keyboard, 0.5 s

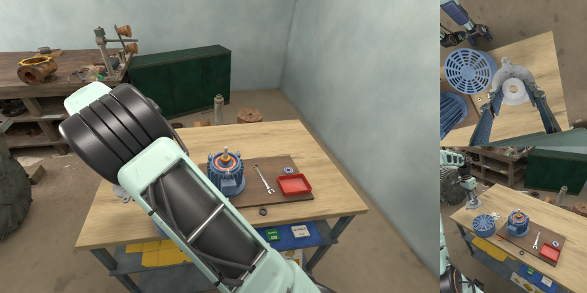R -316 534 457, 2 100 0, -99 2 -10, 53. Base. Head -7 40. Camera 710, 0 65 76, 100 0 0

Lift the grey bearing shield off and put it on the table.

> a19 f106 s8 x10
